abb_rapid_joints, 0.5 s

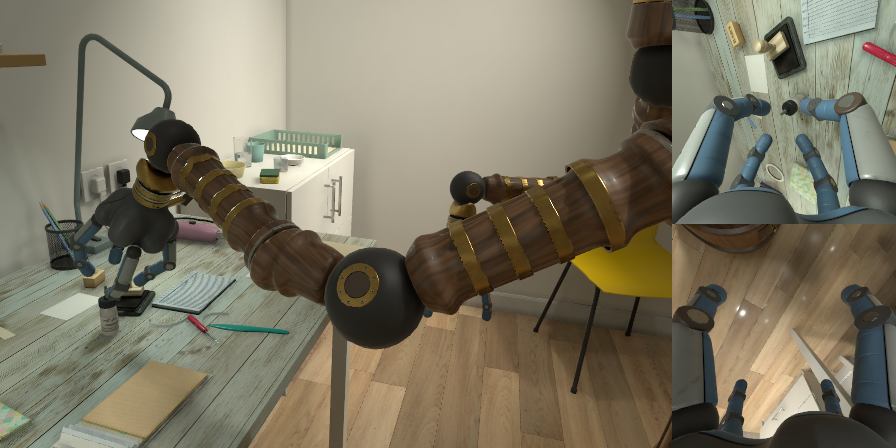R joints 107 53 -116 124 53 -83 37, 434 -395 674, 9 17 -98, 97 -22 6, 195, tips 0 -110 179, 109 0 179, 0 109 179, -109 0 179. L joints 16 55 -47 70 27 -79 67, 968 113 876, 53 -7 -85, -69 -62 -38, 65, tips 0 44 179, 40 0 179, 0 -40 179, -40 0 179. Torso joints 267. Camera 356 839 1275, 26 -91 -32, -96 -29 3
T_ROB_R: MoveAbsJ [106.9,53.4,-115.6,123.9,52.8,-83.4,37.0], vmax, fine, tool0;
T_ROB_R: g_MoveTo 195.4;
T_ROB_R: Set_thumb [0.0,-109.6,178.9];
T_ROB_R: Set_index [109.4,0.0,179.0];
T_ROB_R: Set_middle [0.0,109.4,179.0];
T_ROB_R: Set_ring [-109.4,0.0,179.0];
T_ROB_L: MoveAbsJ [16.0,55.2,-47.0,69.8,27.4,-79.1,66.8], vmax, fine, tool0;
T_ROB_L: g_MoveTo 64.8;
T_ROB_L: Set_thumb [0.0,44.5,179.4];
T_ROB_L: Set_index [39.8,0.0,179.1];
T_ROB_L: Set_middle [0.2,-39.9,179.3];
T_ROB_L: Set_ring [-40.3,0.0,179.3];
Set_torso [267.5];

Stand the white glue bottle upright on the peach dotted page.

T_ROB_L: MoveAbsJ [15.6,55.2,-47.0,68.8,27.2,-78.0,66.4], vmax, fine, tool0;
T_ROB_L: g_MoveTo 58.1;
T_ROB_L: Set_thumb [0.0,39.3,178.7];
T_ROB_L: Set_index [38.3,0.0,179.0];
T_ROB_L: Set_middle [0.2,-38.3,179.1];
T_ROB_L: Set_ring [-38.7,0.0,179.1];
